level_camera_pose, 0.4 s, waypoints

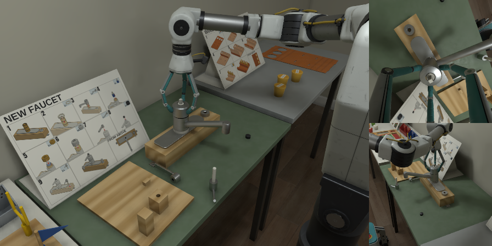R -12 558 921, -2 100 -2, -18 -2 -98, 52, tips 0 -32 198, 27 17 199, -29 17 199. Base. Camera 718, 0 56 83, 100 0 0
R497639480498600498482498402052t500500500i500500500m500500500 B500500500

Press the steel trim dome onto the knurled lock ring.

R497643480498600498482498402037t499533490i458474482m544472480
